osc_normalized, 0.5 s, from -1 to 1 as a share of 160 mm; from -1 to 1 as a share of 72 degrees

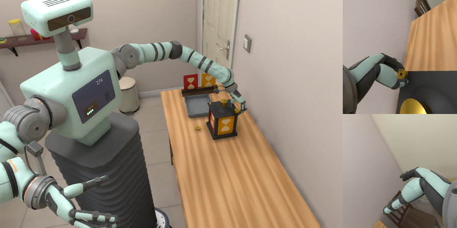R 446 -340 582, 61 74 -27, 77 -63 1, 81, tips 13 -10 103, 18 89 104, 3 90 105. L 464 530 177, -2 1 -100, -99 15 2, 21, tips 13 -23 104, 20 -57 105, 6 -57 105. Base. Camera 710 -501 1008, -41 65 -63, 87 49 -6

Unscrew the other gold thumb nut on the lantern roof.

[0.005, 0.000, -0.003, 0.000, 0.000, 0.000, -1.00, 0.000, 0.000, 0.000, 0.000, 0.000, 0.000, 0.000, 0.000, 0.000, -0.001, -0.005, -0.002, 0.000, -0.001, 0.528, 0.83, 0.000, 0.000, 0.000, 0.000, 0.000, 0.000, 0.000, 0.000, 0.000, 0.000, 0.000, 0.000]
